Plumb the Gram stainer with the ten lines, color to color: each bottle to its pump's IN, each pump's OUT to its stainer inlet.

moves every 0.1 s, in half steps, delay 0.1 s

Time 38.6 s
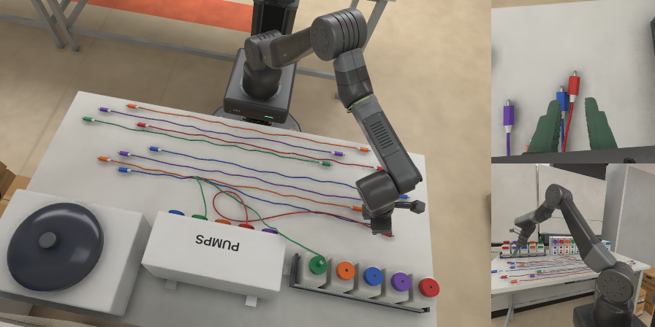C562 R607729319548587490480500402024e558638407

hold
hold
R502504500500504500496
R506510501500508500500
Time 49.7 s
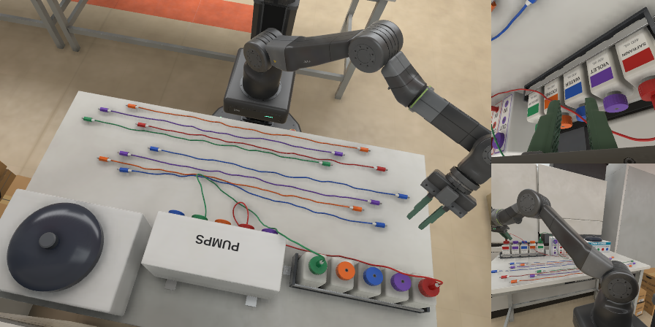C562 R609700314451579462560498420024e587651412

R400512556519564465500
R403512553514564464500
R405510550508564461500
R406510548504564462500
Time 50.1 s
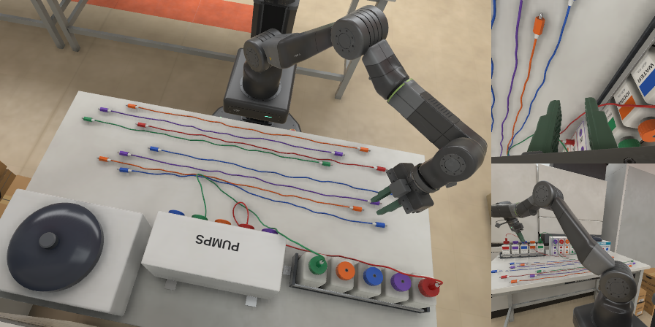C562 R585704327468595495510498400024e568638414

R406508546500564463500
R403508541497566468500
R395508536492568475500
R390510531492568481500
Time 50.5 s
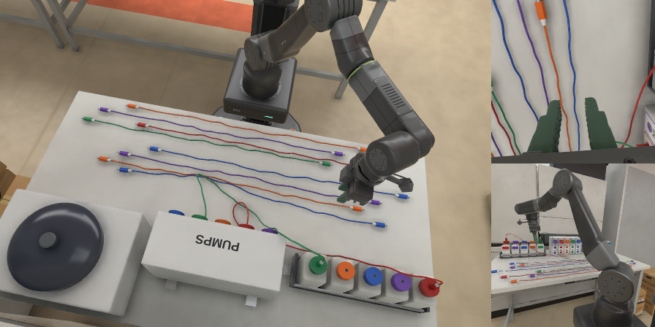C562 R564706335492600503460499409024e550626422

R385510528491570486500
R383510526489572488500
R381508527490572490500
R381508527488570492500
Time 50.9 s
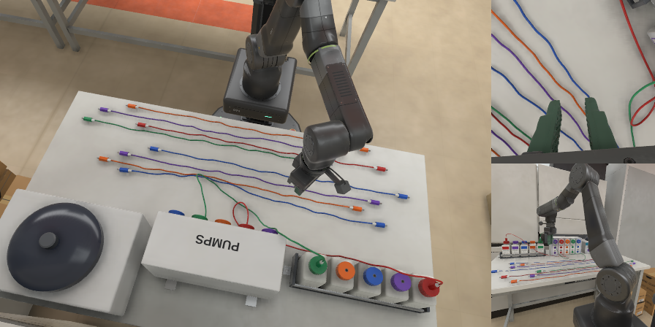C562 R538709341502600496418500443024e537619431

R381510525487570495500
R379510525487572497500
R378510523487572499500
R378510523486572501500
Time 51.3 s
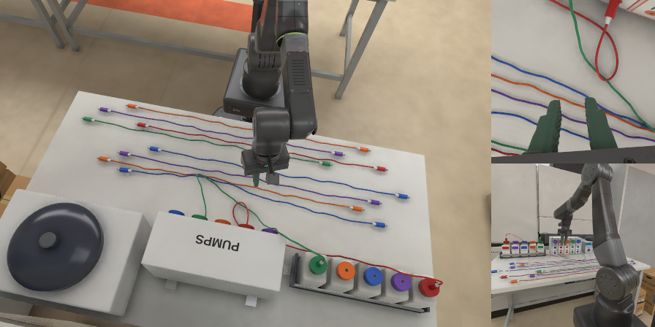C562 R512711346501599485400500495024e528616438

R376508524484572504500
R375510526487572505500
R375510526487572507500
R375510526488572509500
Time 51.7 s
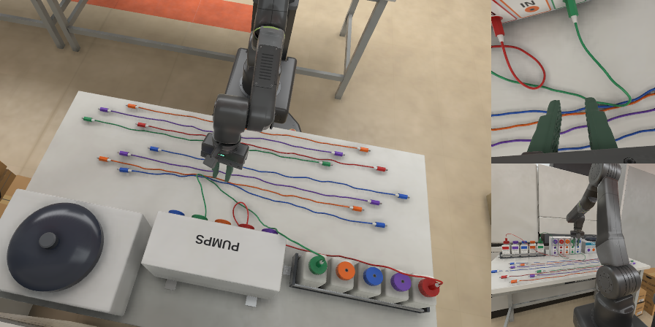C562 R488713351490597478409500542024e523615441

R375510528488572511500
R373510529491572512500
R376516530493572514500
R378522532493572514500
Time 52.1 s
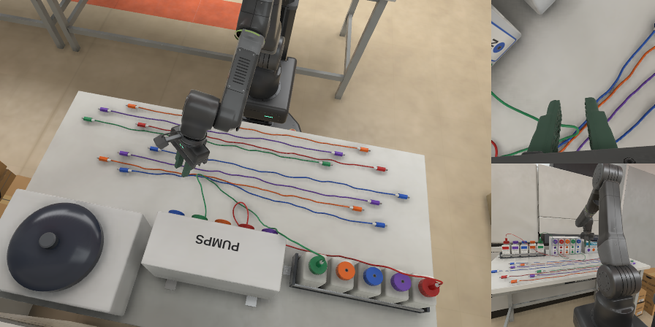C562 R460716357471594481445500583024e517616439

R380532533495572515500
R385538536498570517500
R399540533500564516500
R414538530501556514500
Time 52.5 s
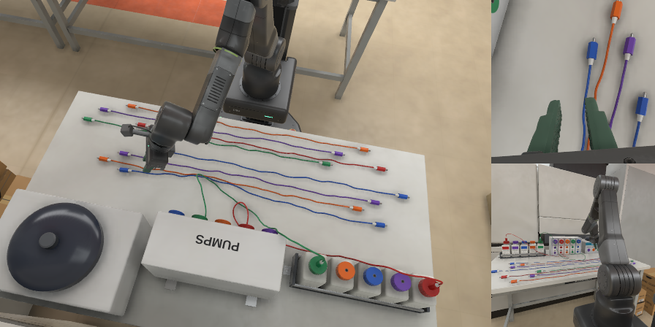C562 R432725366455589501501500600024e504623427

R439528522502540510500
R464516514501524506500
R485504507501512504500
R497500503500504502500
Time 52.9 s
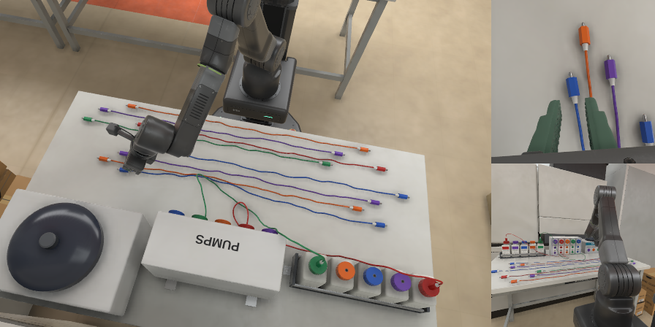C562 R422729369452587512523499597024e498628421

hold
R502498500
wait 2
R504498501
hold
R504498499
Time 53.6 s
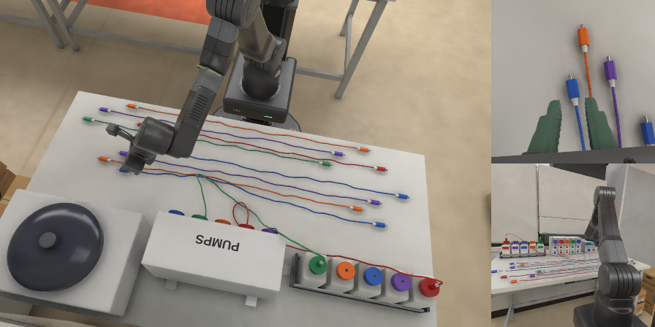C562 R422729369452587512523499597024e499628421

hold
hold
hold
R497508505500496500500
R489520507500492500500
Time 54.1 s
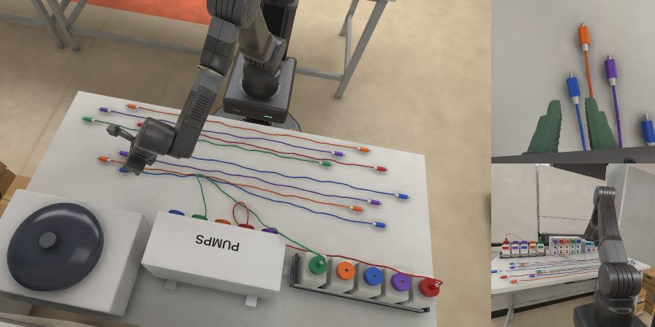C562 R422729368452587512523499597024e499628421

R481532508498488500500
R477542509498486500500
R479540507500488500500
R482534504500492500500
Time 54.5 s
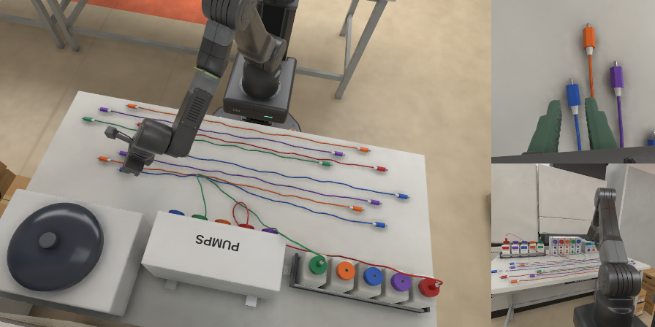C562 R418737370451587507514500599024e494631420

R489520505
R495510503
R498502502
R500500502
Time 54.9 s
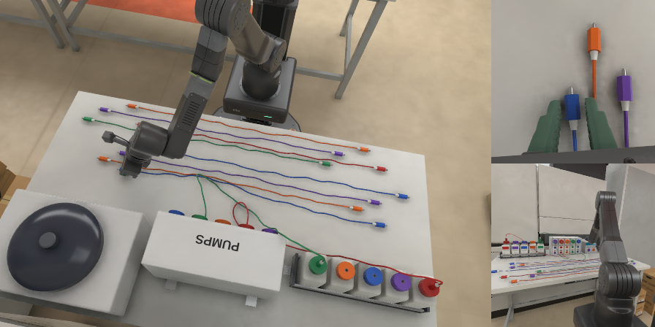C562 R415742370451587506512500599024e492633419

hold
R502498500500500500476
hold
hold
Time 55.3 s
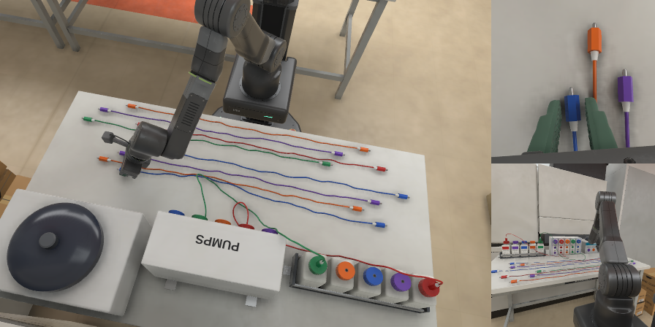C562 R415742370451587506512500599015e492633418

hold
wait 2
R502488502
R502476502
R508458498500496502500
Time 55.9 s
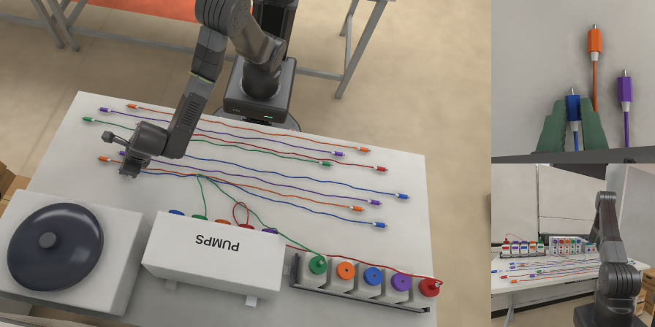C562 R415740370451587506512500599014e493632419

R515442493500488502500
R531428481500478500500
R546420469500468500500
R563420459498456502500
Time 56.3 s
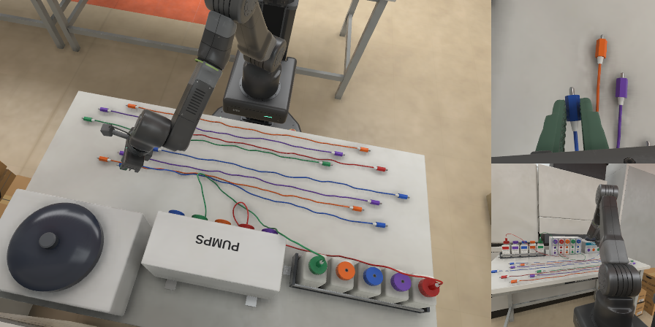C562 R420727367450587500499500600014e498627424

R573428453498448502500
R582444447500446500500
R587462441500444500500
R595482438498444500500
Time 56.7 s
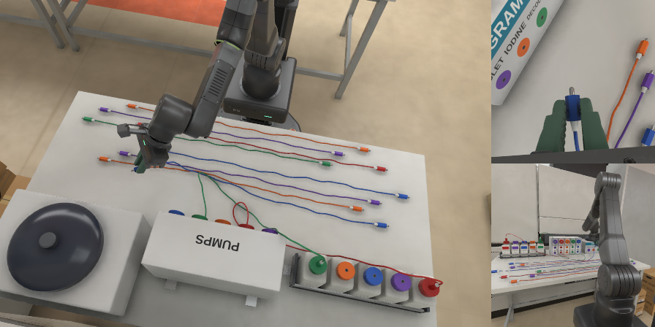C562 R439713354454586478456500590014e511619434

R598498437498446500500
R593514440498446500500
R584528444498444500500
R564544455498444500500
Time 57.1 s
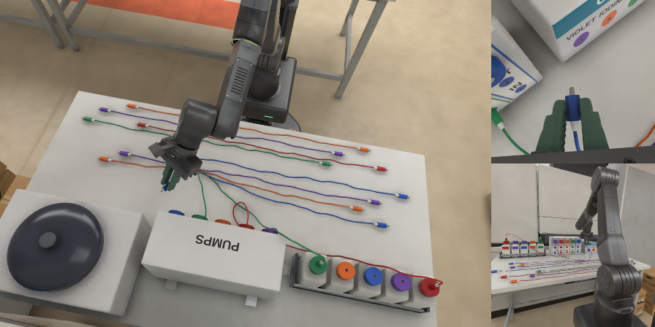C562 R459715341466585460423500564014e516618434

R543558464498444500500
R522568470498450498500
R507570476500456498500
R499560480500468500500
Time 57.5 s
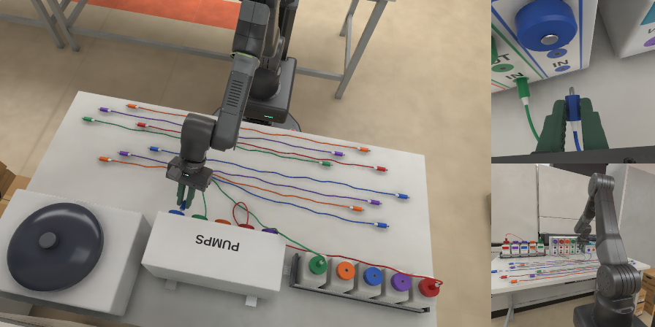C562 R465730333484585449405501531014e512623426

R498542482500480500500
R499524488500490500500
R500510492
hold
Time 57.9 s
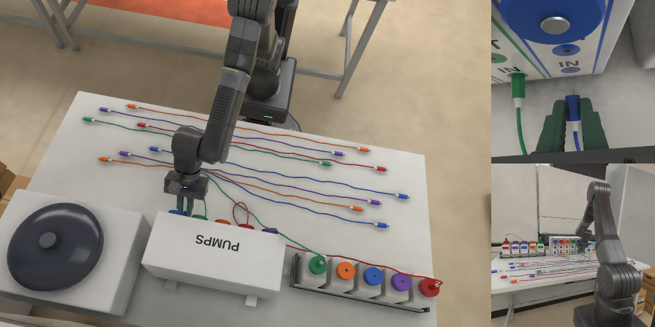C562 R465736330489585448402501522014e509626421

R500500500
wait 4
R500496502
hold
hold
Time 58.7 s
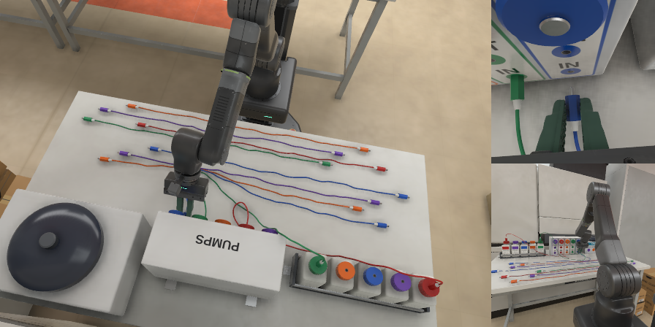C562 R464736330489585448402501522014e509626420

hold
R498500492500498502500
R494500483
R495500479
R496498482
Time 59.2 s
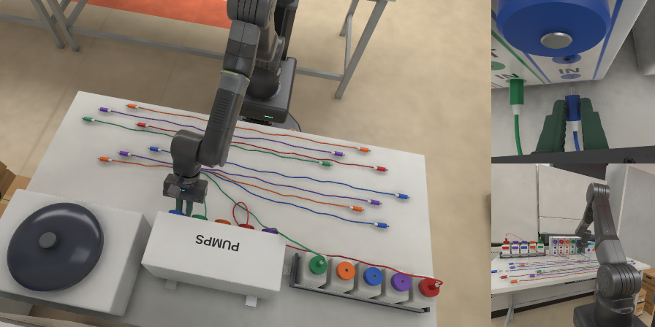C562 R464736327489585448402500521014e508628418

R498498482
R498498484
R495498479
R495498477
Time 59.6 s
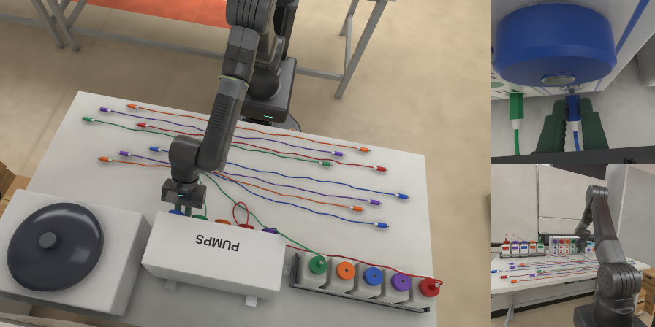C562 R463736324489585449402500521014e508629416

R495498479
R496498484
hold
hold
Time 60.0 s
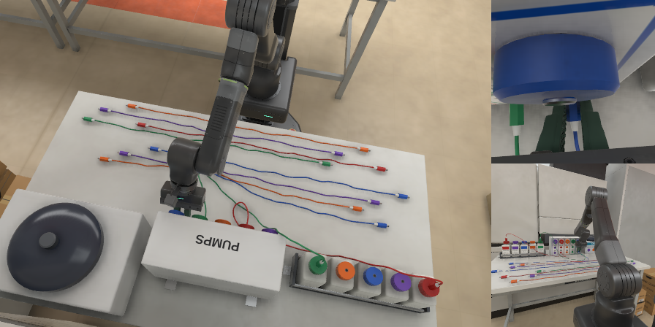C562 R463736323489586450402500521014e508630415

R499498494496500501500
R500498502498500500510
hold
R500498502
hold
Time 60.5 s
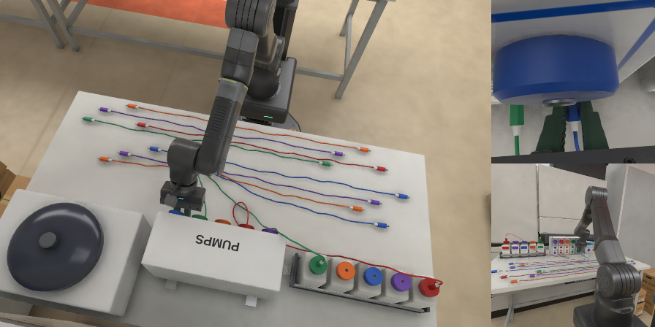C562 R463736323489586450402500521014e508629415

R501498504500500500500
hold
hold
hold
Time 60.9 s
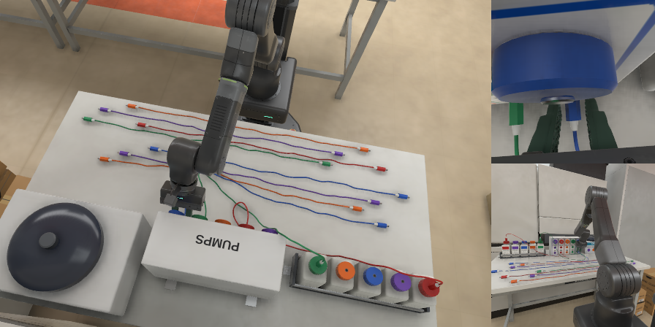C562 R463736323489586450402500521024e508629416

R503492505
R505480511500498500500
R505460523500494500500
R510442537500488500500
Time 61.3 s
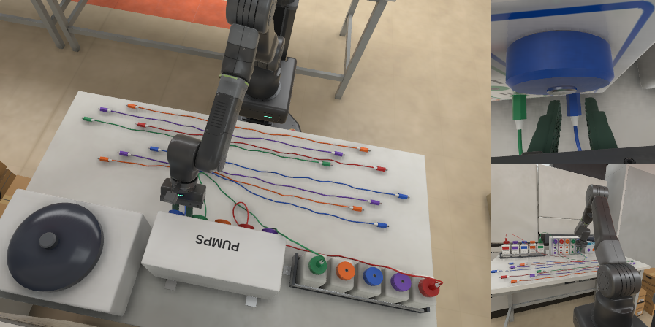C562 R463732326490586450402500519024e509627419

R521428547500480500500
R535422547500472500500
R559436536500468500500
R583456522500464500500
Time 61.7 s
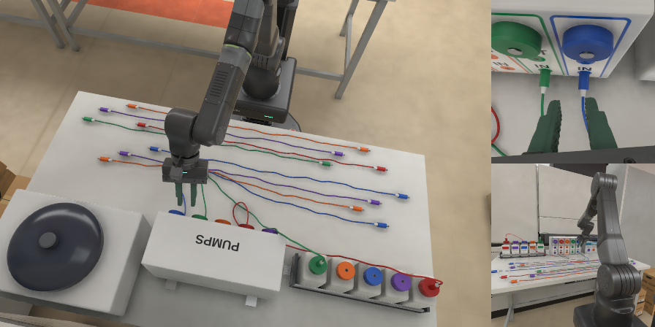C562 R471717335500586449400500500024e513619433

R606478505502462500500
R622492495502464500500
R631502489500464500500
R633502488500462500500
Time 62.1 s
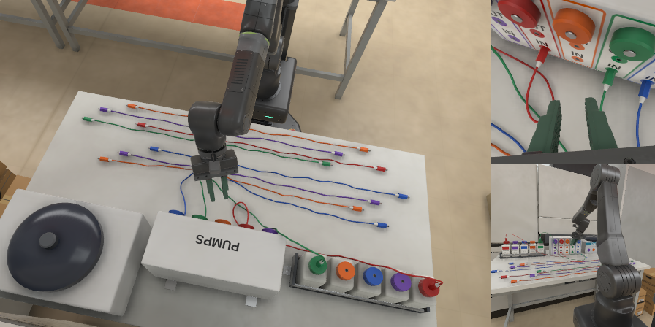C562 R493714335512586451403500476024e518617437

R631502489500462500500
R631502491500464500500
R631502491500464500500
R631502489500464498500
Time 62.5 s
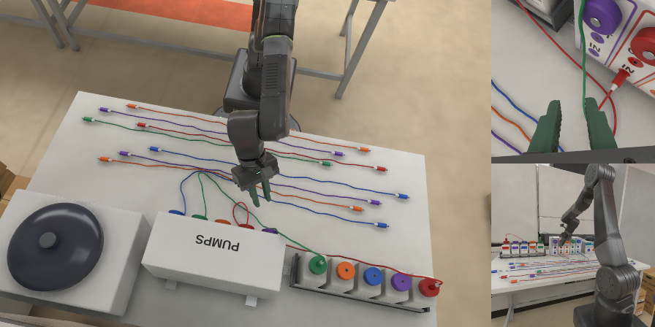C562 R522715332525586456414499450024e526616436

R629502491500464498500
R629502491500462500500
R629502491500462500500
R627504490500464498500
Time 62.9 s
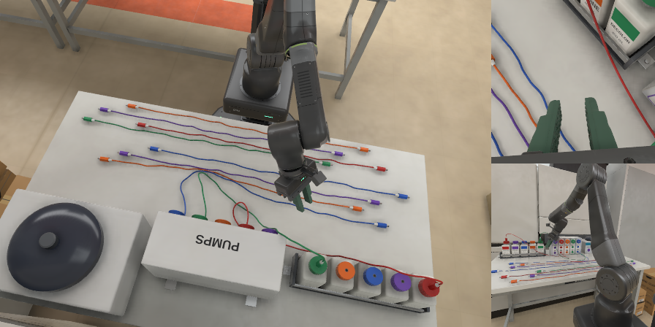C562 R555716329537587466434499425024e535619431

R625508492500464498500
R623516493500464500500
R621528493500464500500
R618538494500464498500
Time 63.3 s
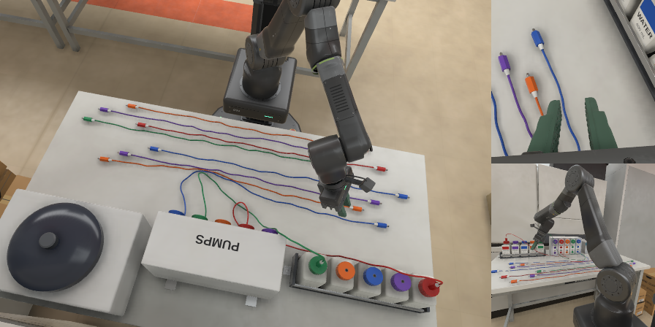C562 R582720327544587478457499410024e545625422

R603540495500466498500
R587538497500472498500
R561528498500480498500
R537516500500488500500
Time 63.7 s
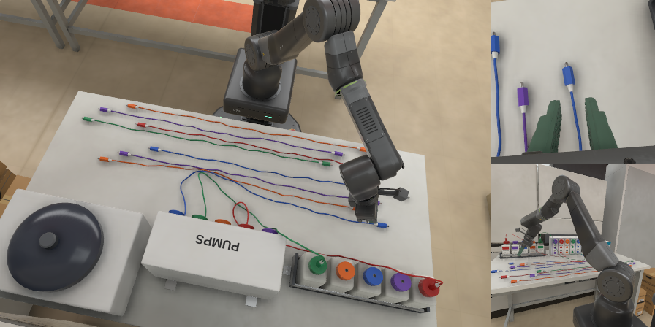C562 R602729326549587488477500403024e555633413

R515504501500494500500
hold
hold
R498498502
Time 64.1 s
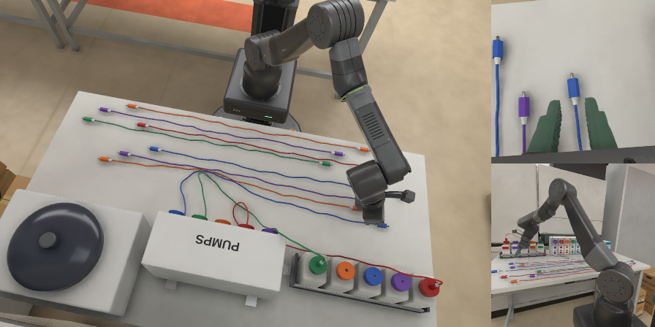C562 R604729326549587490480500402024e556634412

hold
hold
hold
R496498501
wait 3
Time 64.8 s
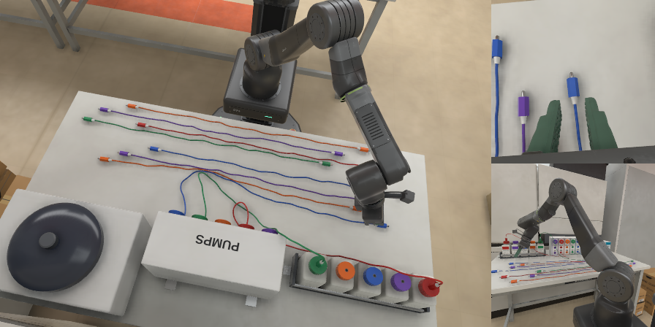C562 R604729326549587490480500402024e556634412

R504508501
R510520500500498500500
R518534498500496500500
R524542497500496500500
R524540499500496500500
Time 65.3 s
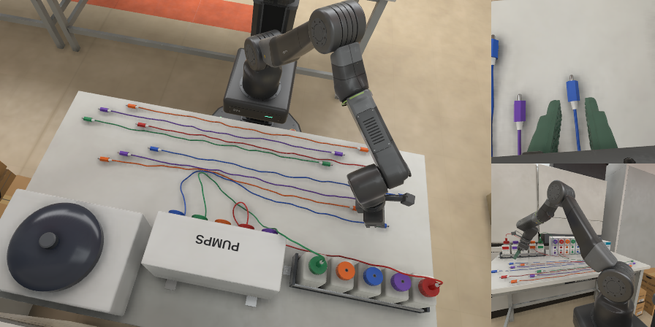C562 R607735325549587491482500402024e559638408

R518532500
R512520499
R506510501
hold
